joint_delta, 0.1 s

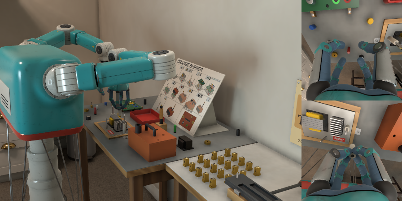R joints 91 46 -73 128 -84 87 49, 316 -103 138, 0 0 -100, -62 -78 0, 8, tips 0 -8 123, 11 0 123, 0 12 123, -10 0 123. L joints 90 62 -82 120 -84 80 21, 391 199 119, -1 0 -100, 58 -81 0, 42, tips 0 28 123, 28 0 123, 0 -28 123, -27 0 123. Torso joints 393. Base. Camera -362 -1466 638, 50 81 -30, 85 -52 0

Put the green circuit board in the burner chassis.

R515410488458481494558492t499520486i474500481m497472480r529500479 L479482492398488492273501t500500500i500500500m500500500r500500500
